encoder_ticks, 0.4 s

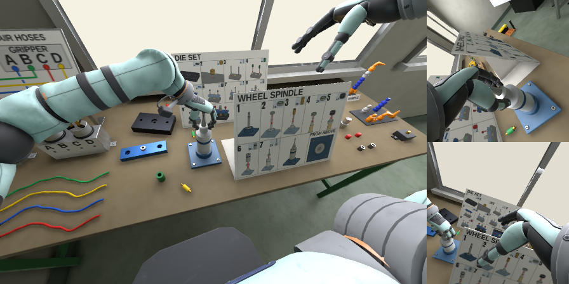R joints 127 119 -77 125 -95 88 -142, 379 -312 386, 12 46 -88, 97 -25 0, 81, tips 13 -10 103, 18 89 104, 3 90 105. L joints 96 27 -66 84 122 -73 -1, 458 -115 163, 0 1 -100, 8 100 1, 28, tips 14 -19 105, 20 -60 105, 5 -60 105. Torso joints 225. Base. Head -19 44. Camera 146 -28 492, 57 -23 -79, -32 -95 5
3497,3400,1168,3472,962,3054,429,81,13,-10,103,18,89,104,3,90,105,3138,2360,1293,3006,3436,1215,2039,28,14,-19,105,20,-60,105,5,-60,105,225,0,0,2048,1833,2546

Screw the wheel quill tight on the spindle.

3496,3400,1167,3471,962,3054,427,81,13,-10,103,18,89,104,3,90,105,3301,2401,1102,3196,3072,1274,2936,30,13,-18,105,20,-60,105,5,-60,105,225,0,0,2048,1833,2546
